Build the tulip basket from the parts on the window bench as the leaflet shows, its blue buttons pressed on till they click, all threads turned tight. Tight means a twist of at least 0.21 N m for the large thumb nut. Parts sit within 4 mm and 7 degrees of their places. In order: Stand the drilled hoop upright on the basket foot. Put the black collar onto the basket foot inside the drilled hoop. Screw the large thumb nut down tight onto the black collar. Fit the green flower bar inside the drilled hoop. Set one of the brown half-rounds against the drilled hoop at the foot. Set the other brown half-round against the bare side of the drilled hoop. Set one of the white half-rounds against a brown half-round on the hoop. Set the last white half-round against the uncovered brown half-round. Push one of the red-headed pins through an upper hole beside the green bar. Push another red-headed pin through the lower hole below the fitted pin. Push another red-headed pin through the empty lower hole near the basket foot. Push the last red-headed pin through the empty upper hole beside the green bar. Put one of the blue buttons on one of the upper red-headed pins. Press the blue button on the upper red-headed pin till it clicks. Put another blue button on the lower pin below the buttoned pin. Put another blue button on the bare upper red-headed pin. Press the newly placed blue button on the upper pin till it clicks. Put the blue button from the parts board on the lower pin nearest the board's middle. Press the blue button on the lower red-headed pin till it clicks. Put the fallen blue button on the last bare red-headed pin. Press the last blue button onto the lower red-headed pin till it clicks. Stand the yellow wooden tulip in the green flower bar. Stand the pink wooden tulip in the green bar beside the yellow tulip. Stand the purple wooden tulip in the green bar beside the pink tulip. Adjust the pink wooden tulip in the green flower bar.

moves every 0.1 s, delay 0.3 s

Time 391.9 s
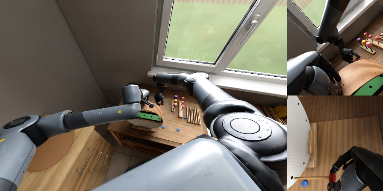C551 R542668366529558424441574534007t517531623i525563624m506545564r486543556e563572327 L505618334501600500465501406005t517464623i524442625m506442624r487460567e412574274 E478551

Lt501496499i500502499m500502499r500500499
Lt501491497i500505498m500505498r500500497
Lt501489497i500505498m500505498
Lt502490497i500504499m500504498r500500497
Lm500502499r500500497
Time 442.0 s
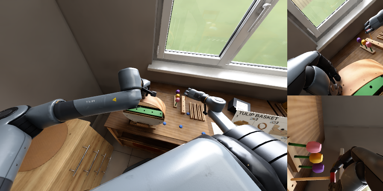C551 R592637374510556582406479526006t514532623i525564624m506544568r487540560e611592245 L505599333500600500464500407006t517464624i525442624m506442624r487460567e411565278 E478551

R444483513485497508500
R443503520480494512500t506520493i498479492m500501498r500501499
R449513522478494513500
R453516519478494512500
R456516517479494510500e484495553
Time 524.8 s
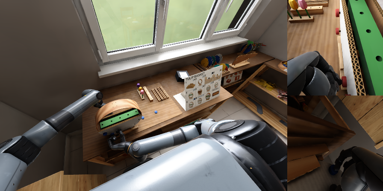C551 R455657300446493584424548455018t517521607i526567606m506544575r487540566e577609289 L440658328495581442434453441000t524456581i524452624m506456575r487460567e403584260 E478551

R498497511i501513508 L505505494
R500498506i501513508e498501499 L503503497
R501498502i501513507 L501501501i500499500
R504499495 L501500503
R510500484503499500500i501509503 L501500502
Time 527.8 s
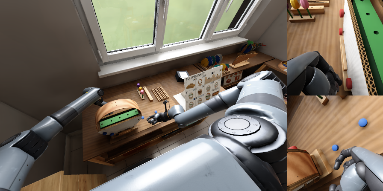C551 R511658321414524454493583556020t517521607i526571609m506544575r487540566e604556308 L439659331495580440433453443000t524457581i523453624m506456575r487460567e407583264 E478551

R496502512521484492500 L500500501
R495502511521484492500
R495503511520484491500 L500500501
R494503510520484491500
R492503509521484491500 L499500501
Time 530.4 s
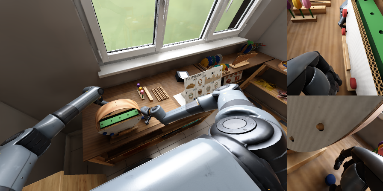C551 R503678339494600498434497575020t517521607i526571609m506544575r487540566e592576311 L438659333495580440433453443000t524457581i523453624m506456575r487460567e409583266 E478551

hold
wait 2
Rt500504501i500495500
hold
Ri499495500
Rt500503500i499495500
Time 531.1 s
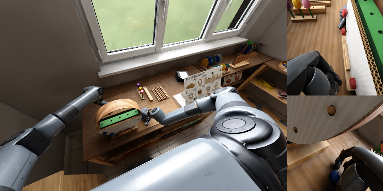C551 R503681339494600499434497575020t517521607i526571609m506544575r487540566e591579311 L438659333495580440433453443000t524457581i523453624m506456575r487460567e409583266 E478551

Rt500503500i499495500
Rt500503500i499495500
Rt500504500i500495500
Rt500501500i500499499
Rt501502500i500498498m500500497r500500497
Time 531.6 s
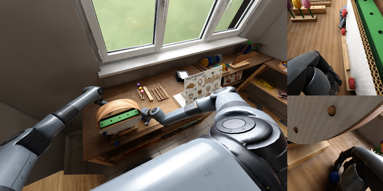C551 R503681339494600499434497575012t517525607i525563609m506544575r487540566e591579311 L438659333495580440433453443000t524457581i523453624m506456575r487460567e409583266 E478551

Rt501502499
R500498501t501503499i500495498m500500497r500500497
R500492500m500500497r500500497
R500486500
R500484499t500502499m500500497r500500497 L500500500
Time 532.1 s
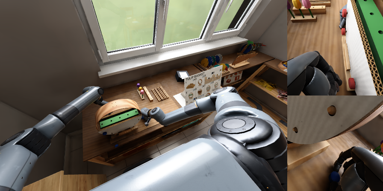C551 R503681339494600499434497575010t518527607i525562609m506544572r487540564e591578311 L438659333495580440433453443000t524457581i523453624m506456575r487460567e409583266 E478551

R500481499
R500476500m500500497r500501498
R500479500
R500489500
Rm500501498r500501499
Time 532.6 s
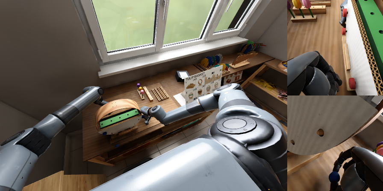C551 R503672339493600499435497576009t517528607i525562609m506544568r487540560e594572312 L438659333495580440433453443000t524457581i523453624m506456575r487460567e409583266 E478551

hold
hold
hold
R505500502499502502500 L495492504502501501500
R510499505498503504500e508496495 L491484508504502502500
R512498507498504504500 L489481509505502503500
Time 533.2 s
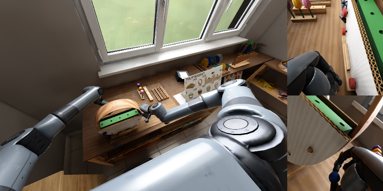C551 R503668339493600499434497575009t517528607i525562609m506545565r487542558e595570312 L438659333495580440433453443000t524457581i523453624m506456575r487460567e409583266 E478551

R511499506498504504500 L490483508505502503500
R507500504 L494489505
hold
hold
R500500500
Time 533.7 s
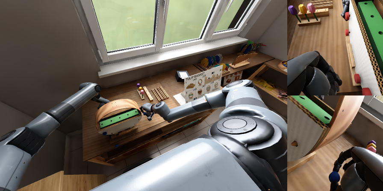C551 R507668342487599496439495579009t517528607i525562609m506545565r487542558e599569309 L433651337490584446433454442000t524457581i523453624m506456575r487460567e405579266 E478551

hold
hold
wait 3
B500500497
L501500500 B500500488
B500500474
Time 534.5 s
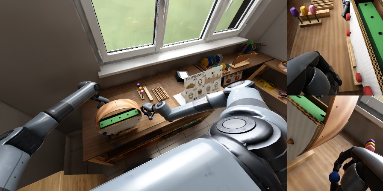C551 R508668342487599496439495579009t517528607i525562609m506545565r487542558e599569309 L433651337490584446433454442000t524457581i523453624m506456575r487460567e405579266 E478551

R502500500 B500500459
L502499501 B500500448
B500500439
B500500433
L501500500 B500500428
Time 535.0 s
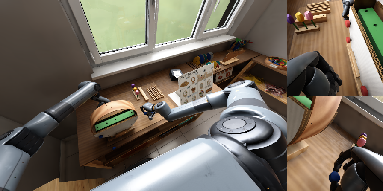C551 R508668342487599496439495579009t517528607i525562609m506545565r487542558e599568309 L434651338490584446433454442000t524457581i523453624m506456575r487460567e406579266 E478551

R501500499 B500500425
B500500425
B500500427
B500500432
B500500440
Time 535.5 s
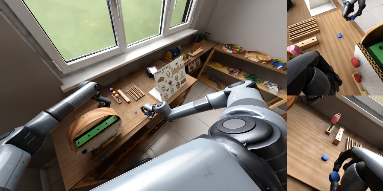C551 R508668342487599496439495579009t517528607i525562609m506545565r487542558e599568309 L434651338490584446433454442000t524457581i523453624m506456575r487460567e406579266 E478551

R499499500 L499500499 B500500450
B500500461
R498500500 L498500499 B500500474
B500500487
R498500500 L498500499
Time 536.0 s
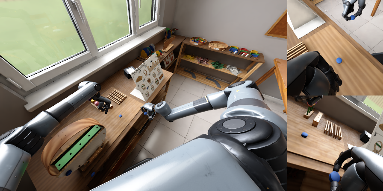C551 R508668342487599496439495579009t517528607i525562609m506545565r487542558e599568309 L434651338489584446433454442000t524457581i523453624m506456575r487460567e405579266 E478551

hold
hold
hold
hold
E503501
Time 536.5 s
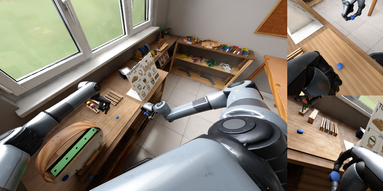C551 R508668342487599496439495579009t517528607i525562609m506545565r487542558e599569309 L434651337490584446433454442000t524457581i523453624m506456575r487460567e405579266 E478551

E519502
E546505
E580509
E610513
E632515
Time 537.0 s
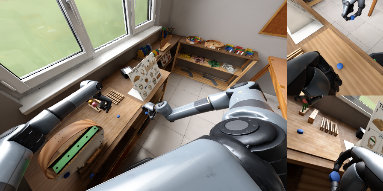C552 R516668341487599497445495583009t517528607i525562609m506545565r487542558e604568302 L441651342486584447429454447000t524457581i523453624m506456575r487460567e408579273 E482551

E641516
E637515
E620513
E592510
E557506
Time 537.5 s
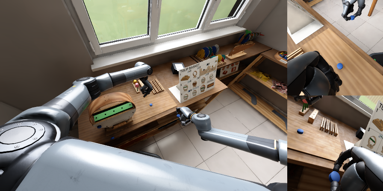C556 R582666311488599506509495599009t517528607i525562609m506545565r487542558e627567225 L525649358456584467411454502000t524457581i523453624m506456575r487460567e455577324 E521556

hold
hold
hold
hold
hold
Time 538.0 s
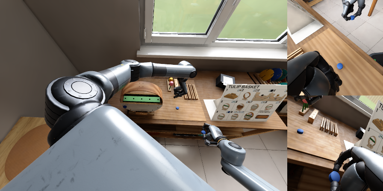C558 R604666282490599510541495591009t517528607i525562609m506545565r487542558e619566186 L564649345448584483417454531000t524457581i523453624m506456575r487460567e488577336 E539558

hold
R490497504504498497500 L497497502499498500500
R479493508509496494500 L495495505499497500500
R469491511514494492500 L492494506499496500500
R462489514517492490500e485528490 L490494505498495500500
R456489516520491489500e483531494 L487495507497494501500
R452489518521490488500e481533499 L484496508497494501500
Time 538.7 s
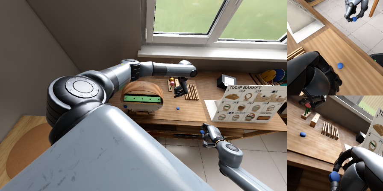C558 R598664284496598518537485592009t517528607i525562609m506545565r487542558e615573182 L563647346448583481416454529000t524457581i523453624m506456575r487460567e486576337 E540558

R450490518521490488500e481532505 L482497508497493500500
R449490518522490488500e483529512 L480498508497493500500
R451491517522489487500e485526518 L478500509496492500500
R454491516522489487500e487523523 L477501509495491500500
R457492514522489488500 L477501508495491500500
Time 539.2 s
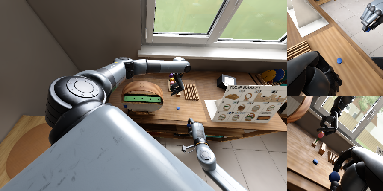C558 R574657294510584553513446583009t517528607i525562609m506545565r487542558e606589184 L555645349451582471413455521000t524457581i523453624m506456575r487460567e476576339 E540558

R460492513521490488500 L478501508495492500500
R464493511521490487500 L480500507495492499500
R466494510521490487500 L481501505496492499500
R468495510521489487500 L483501504496493500500
R470495510521489488500 L485500503496495500500
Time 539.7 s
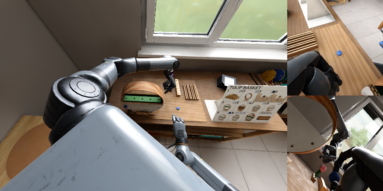C558 R550652303513552584483417554009t517528607i525562609m506545565r487542558e599600197 L543645354457579457410457511000t524457581i523453624m506456575r487460567e464576339 E540558

R474495510519490489500 L486500503497495500500
R478496511517492489500 L488501500497496500500
R483497513514493491500 L490500497498497500500
R488498513510495494500 L492500495499497500500
R494499508505498497500
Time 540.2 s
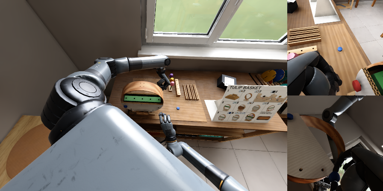C558 R534647309503513599456411513009t517528607i525562609m506545565r487542558e591605214 L535645355463576447409458503000t524457581i523453624m506456575r487460567e456576339 E540558

R498499503 L499500499499500500500
hold
hold
hold
hold
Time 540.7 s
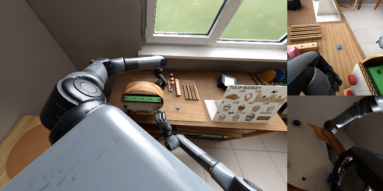C558 R529646314498500600449414499009t517528607i525562609m506545565r487542558e587606220 L532646354465575444409458502000t524457581i523453624m506456575r487460567e454576338 E540558

R500500502 L499499495
R500500504 L499499490
R500499505 L499499490
R499499505 L499499492
R499499505 L499500494
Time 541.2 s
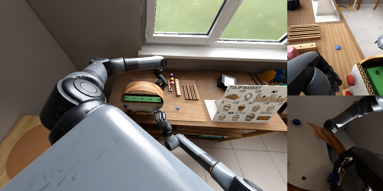C558 R529646315498501600449414499009t517528607i525562609m506545565r487542558e587606221 L532645352464575444409458502000t524457581i523453624m506456575r487460567e452576338 E540558

R500499504 L500500494
L500500496
hold
R500500500
hold
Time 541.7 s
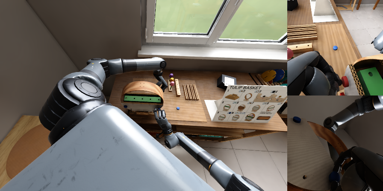C558 R529646317498501600449414499009t517528607i525562609m506545565r487542558e587606222 L532645348464575444409458502000t524457581i523453624m506456575r487460567e450576337 E540558

hold
R501499502
R501499504501501500500
R501499503
R500499502
R500499502
R499499502
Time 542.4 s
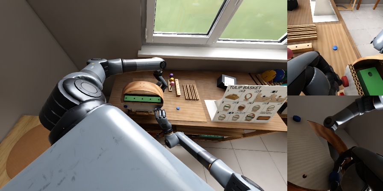C558 R529646318499500600449414499009t517528607i525562609m506545565r487542558e586606223 L532645349464575444409458502000t524457581i523453624m506456575r487460567e450576338 E540558

R498500501 Li500498501
R498501501
R500502500 Li500499500
R502501500 Li500501500
hold
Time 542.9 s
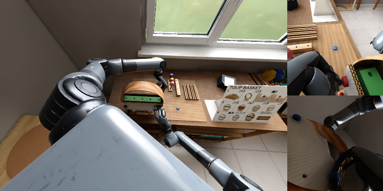C558 R529646319499500600449414499009t517528607i525562609m506545565r487542558e585606223 L532645348464575444409458502000t524456581i524452624m506456575r487460567e450576337 E540558

R502499500
R501499501
R499499503 Li500501500
hold
R500500501
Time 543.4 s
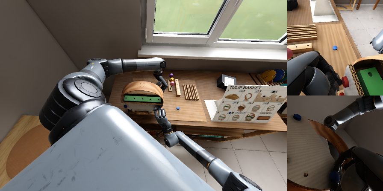C558 R530646319499500600449414499009t517528607i525562609m506545565r487542558e586606223 L532645348464575444409458502000t524456581i524453624m506456575r487460567e450576337 E540558

hold
hold
hold
Ri500498500 Li500502499
Rt500500501i500499500
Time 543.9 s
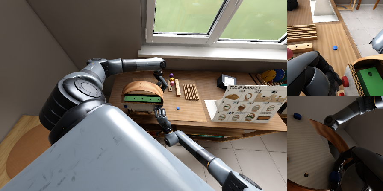C558 R529646320499500600449414499009t517528607i525562609m506545565r487542558e585606224 L532645348464575444409458502000t524456581i524452624m506456575r487460567e450576337 E540558

Rt500499500i500501500
Rt500498500i500501499 Li500499500
Rt500497500i500502499
Rt500496501i500503500
Rt500493501i501508500m500499504r500499503
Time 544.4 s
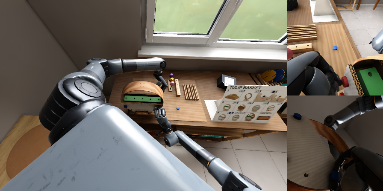C558 R529646320499500600449414499010t517527607i525563609m506545565r487542558e585606224 L532645348464575444409458502000t524457581i523453624m506456575r487460567e450576338 E540558

Rt500492500m500500506r500499505
Rt500493500i500504500m500500506r500499506
Rm500500505r500499505
R500500497m500499504
R499500491r500500502
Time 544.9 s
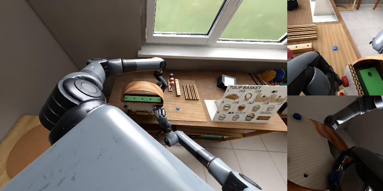C558 R530646320499500600449414499022t517519607i526571609m506544569r487541562e585606224 L532645348464575444409458502000t524457581i523453624m506456575r487460567e450576338 E540558

R501503488t500502500m500500502
R505507491t500504500
R508510496t500504500
R508510500
R506508503 L500500499
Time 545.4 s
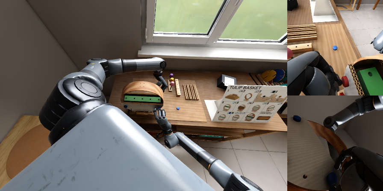C558 R530647316499500600449414499023t517518607i526571609m506544575r487540566e586606222 L532645348464575444409458502000t524457581i523453624m506456575r487460567e450576338 E540558

R503503505 L499501496
R501500507 L499501494
R501500509 L499502492i500498501
R502500511 L499503489
R502500513i500501503 L499504487
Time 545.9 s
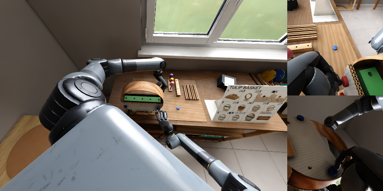C558 R533650316498500600449414499020t517521607i526571608m506544575r487540566e584607223 L532645348465575445409458501000t524457581i523454623m506456575r487460567e450576337 E540558

R502500515499501499500i500501505 L498504485
R502501515i500501506 L498504484
R503499515i500502507 L498504483
Ri500502508
Ri500503509
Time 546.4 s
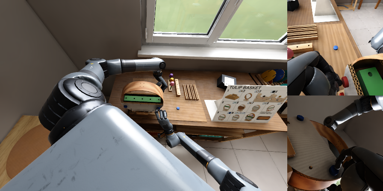C558 R532651318496499600449414497019t517521607i526570605m506544575r487540566e583607225 L531645348465576446409459500000t524456581i523454623m506456575r487460567e448576337 E540558

hold
R504500516i500504509 Li500496501
Ri500505510
hold
Li500495502
hold
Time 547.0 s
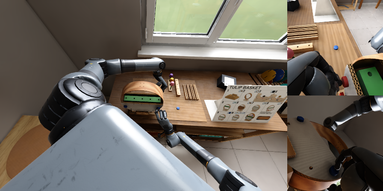C558 R532651318495498600449414496019t517521607i526570606m506544575r487540566e583607225 L531645348465577446409459499000t524457581i523454623m506456575r487460567e448576337 E540558

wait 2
Li500494502
Ri500506508
hold
R504499518 L498506482
R504499520i500506509 L498506481i501493502
hold
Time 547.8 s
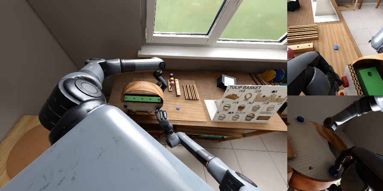C558 R532651317495498600449414496019t517521607i526570607m506544575r487540566e583607225 L531645349466577446409459499000t524456581i523454623m506456575r487460567e448576337 E540558

R504499521i500507509
Li501492502
hold
hold
R504499514 L500504484i501491503
R504499507 L501503489
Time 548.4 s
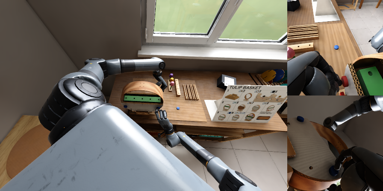C558 R532651318495498600449414496019t517521607i526570607m506544575r487540566e583606226 L531645349466577446409459499000t524457581i523454623m506456575r487460567e448576337 E540558

R503499502 L502501494i501492502
R502499497i500507506 L502500498
R503500487497502500500 L501500499i501492502
R505502478494502501500i500504501 L500501500i500496501
R513506479487501502500i500497496 L500500502i500504499
R523508488480501503500i500495495 L501499502i499507498
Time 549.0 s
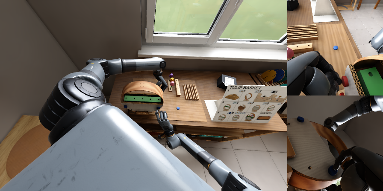C558 R533651315498500600449414498021t517521607i526575614m506544575r487540566e586606221 L532645349465575444409458501000t524456581i524448625m506456575r487460567e450576337 E540558

R532510499476502504500i500495495 L501500503i499506499
R536512508474503505500 L500500503i500502500
R537511515472503504500i500499499 L500500503i500502500
R536508520472503504500 L500500503
R533506524472503503500 L500500503
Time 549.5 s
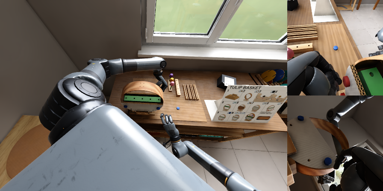C558 R545656309500532595454416529020t517521607i526571609m506544575r487540566e601598211 L532645350464575444409458502000t524456581i524451624m506456575r487460567e451577338 E540558

R530505526472502503500 L500500503i500501500
R527504526472502503500 L500500503i500501500
R523503525473502503500 L500500503i500501500
R516502519477501503500 L500500502
R510502513482500502500 L500500501
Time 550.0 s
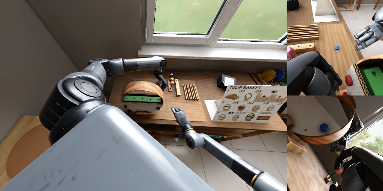C558 R563662320501576565461440570020t517521607i526571609m506544575r487540567e611585216 L532645351464575444409458502000t524456581i524452624m506456575r487460567e452577338 E540558

R507503512485500502500e502481528 L500500501
R506503511487500502500e503456550 L500500501e501496502
R507501509490500501500e499448554 L500500502
R507500505e496469531 L499500503
Re498490509 L500500501
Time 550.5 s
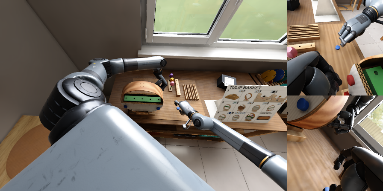C558 R570664328497594533465468588020t517521607i526571609m506544575r487540567e613572233 L532645352464575444409458502000t524456581i524452624m506456575r487460567e452576339 E540558

hold
R501499498500500500500
R500500500
hold
L499500501
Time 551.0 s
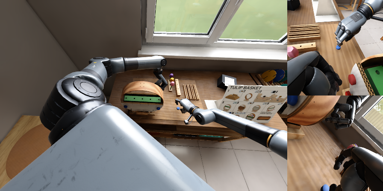C558 R572664329497596527465474590020t517521607i526571609m506544575r487540567e612563240 L532645353464575444409458502000t524456581i524452624m506456575r487460567e453575339 E540558

hold
L499499500
hold
hold
R500500500
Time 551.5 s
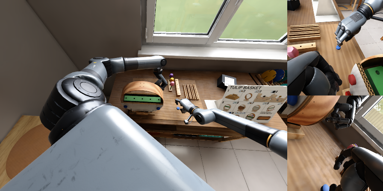C558 R572664329497596526465474590020t517521607i526571609m506544575r487540567e612563240 L532645353464575444409458502000t524456581i524452624m506456575r487460567e453575338 E540558

hold
R500500500500501500500 L500500500
R503502501499506502500
R505504502499511504500e499508497
R506505504497515504500e496495510
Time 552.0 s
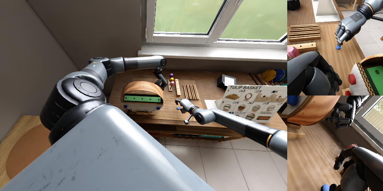C558 R572664329497596526465474590020t517521607i526571609m506544575r487540567e612564239 L532645353464575444409458502000t524456581i524452624m506456575r487460567e453575338 E540558

R506504505494518505500e493487520
R505504505491519505500e491482523
R504503506487518504500e488479526
R504505505487515502500e486481525
R503506504490511501500
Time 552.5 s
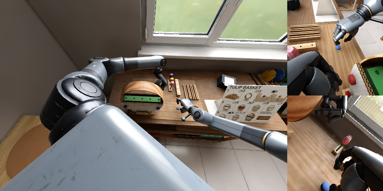C558 R574666331495598520490480597020t517521607i526571609m506544575r487540567e610561245 L532645353464575444409458502000t524456581i524452624m506456575r487460567e453575339 E540558

R502504503494507500500
hold
hold
hold
hold
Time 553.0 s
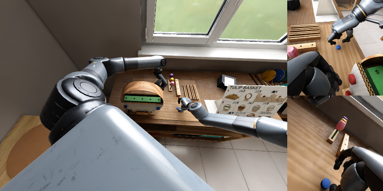C558 R576669332495600504511497599020t517521607i526571609m506544575r487540567e604555254 L532645353464575444409458502000t524456581i524452624m506456575r487460567e453575338 E540558

hold
R499510500
R499519499500499501500
R499520498
R500515499
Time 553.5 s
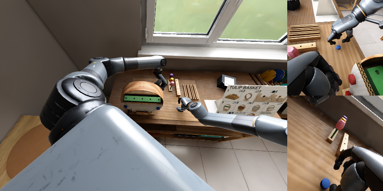C558 R576669332495600504511497599020t517521607i526571609m506544575r487540567e603557254 L532645353464575444409458502000t524456581i524452624m506456575r487460567e453575338 E540558

R499513499
R499511500
hold
R500502500
hold
